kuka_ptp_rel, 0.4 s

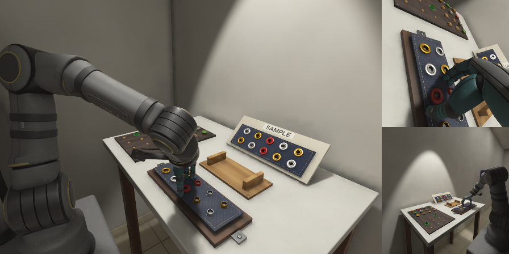R joints -78 22 -127 126 56 78 -109, 344 -101 34, 0 0 -100, 77 64 0, 53, tips 13 7 104, 18 72 105, 3 72 105. Torso joints 380. Base. Camera 106 -458 359, 54 75 -38, 81 -58 0

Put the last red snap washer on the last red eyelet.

PTP_REL {A1 -4.53, A2 5.47, A3 6.72, A4 -3.23, A5 6.60, A6 -2.17, A7 10.66}
GRIP(52.6)
SET_middle({middle_x 0.0, middle_y 1.4, middle_z 0.0})
